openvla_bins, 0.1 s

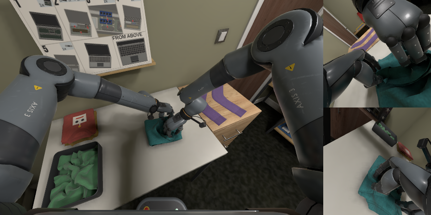R 65 144 667, 1 65 76, -97 21 -16, 19, tips 17 30 124, 25 64 125, 6 65 125, -14 66 122. L 30 66 744, 6 64 77, -95 28 -16, 21, tips 17 -29 123, 25 -65 126, 6 -67 127, -14 -67 122. Base. Head 0 49. Camera 639, 0 -66 -75

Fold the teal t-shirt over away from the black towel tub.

129 128 128 128 128 128 91 128 128 128 128 128 128 128 128 128 128 129 127 129 128 129 129 129 127 99 128 129 128 128 129 128 128 128 128 128 128 128 128 128 128 128 128
